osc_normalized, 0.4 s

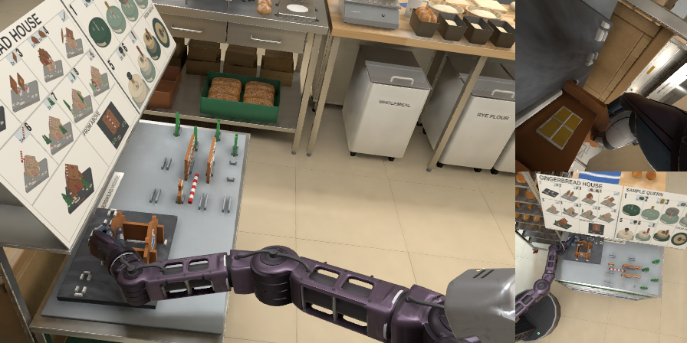R 753 -138 103, 50 -84 -21, 85 52 -3, 4, tips 13 31 104, 20 47 105, 6 47 105, -9 36 47, -18 35 43. Base. Camera 194 290 855, 36 -69 -63, -84 -54 11

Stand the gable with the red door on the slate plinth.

[-0.002, -0.001, -0.008, 0.000, 0.000, 0.000, 0.86, -0.003, -0.089, 0.025, 0.006, 0.044, 0.009, 0.004, 0.053, 0.018, 0.000, 0.000, 0.000, 0.000, 0.000, 0.000, 0.000, 0.000, 0.000]
